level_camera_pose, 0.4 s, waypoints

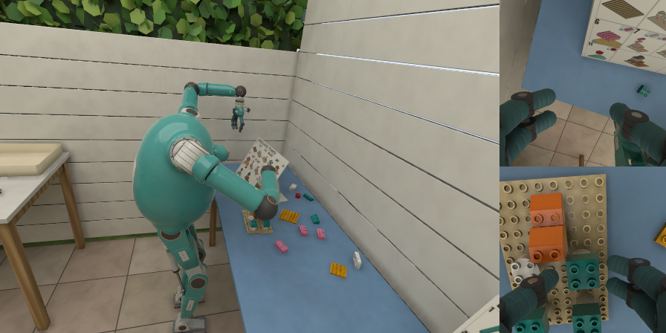R 144 770 1103, 2 100 3, 99 -3 15, 44, tips 0 -31 146, 12 30 147, -12 30 146. L -33 495 1625, 0 100 0, 52 0 -86, 50, tips 0 34 145, 12 -33 146, -12 -33 146. Base. Camera 827, 4 42 90, 100 -9 0
R536692526502600503599497515044t500500500i500500500m500500500 L492624656500600500552500414050t500500500i500500500m500500500 B500500500

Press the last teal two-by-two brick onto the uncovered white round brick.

R532678533501600502584497555045i500501500m500501500 L492624656499600500552500414050
